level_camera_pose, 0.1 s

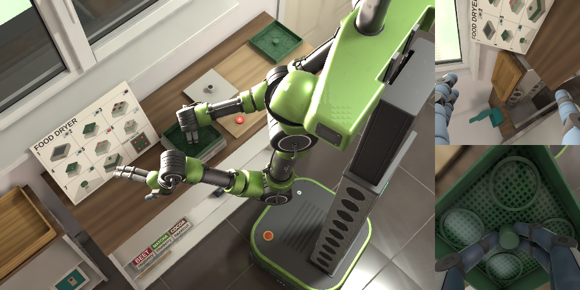R -177 1683 984, 0 100 -1, 15 -1 -99, 18, tips 0 -18 144, 12 17 146, -12 18 146. L -332 1443 664, -82 54 20, 49 83 -25, 126, tips 0 75 145, 12 -74 147, -12 -74 147. Camera 1763, -4 87 49, 100 5 0
R456921496500600499515499401018t500500500i500500500m500500500 L417861416418554520549583475126t500500500i500500500m500500500

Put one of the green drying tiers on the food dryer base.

R456921496500600499515499401023t500497500i500503500m500503500
